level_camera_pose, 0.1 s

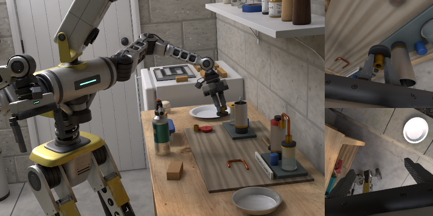R -358 426 1161, 16 97 -16, -72 1 -70, 110. L 216 621 1940, 23 93 -30, 79 0 62, 23. Base. Camera 772, -2 29 96, 100 8 0
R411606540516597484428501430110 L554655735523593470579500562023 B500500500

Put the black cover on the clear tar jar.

L557652745526593473573500569015
